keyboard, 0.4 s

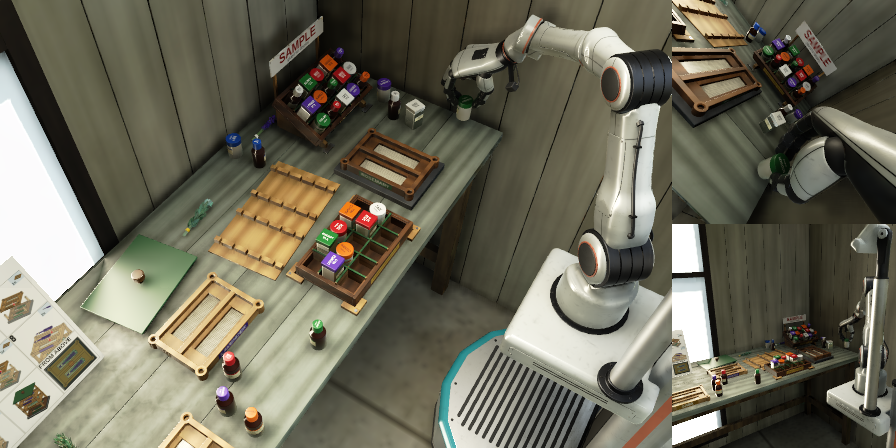R 346 1179 1366, 7 98 18, -92 0 39, 32, tips 22 39 176, 33 93 178, 9 92 178, -14 59 81, -31 59 73. Base. Camera 1288, -1 78 62, 100 1 0

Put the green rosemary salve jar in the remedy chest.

> r6 w1 x15 thumb 0 1 0 little 0 1 -1
